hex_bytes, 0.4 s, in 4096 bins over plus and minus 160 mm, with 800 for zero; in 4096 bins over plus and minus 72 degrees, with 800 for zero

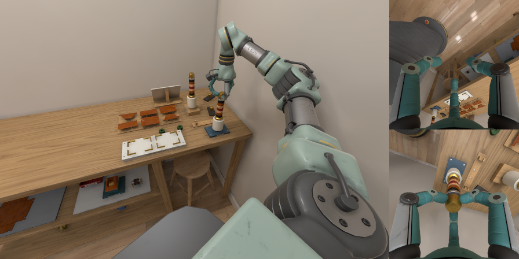R 125 341 608, 0 100 0, -14 0 99, 25, tips 0 -21 131, 17 9 131, -18 9 131. L -378 254 -63, 0 100 0, -99 0 -15, 55, tips 0 36 146, 31 -18 146, -31 -17 146. Base. Head -39 42. Camera 556, 0 67 74, 100 0 0

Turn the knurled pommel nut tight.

8057F87FB800800800C9380078A82B86C83682C79C85D8398008008008008008009CD800800800800800800800800800800800800800800
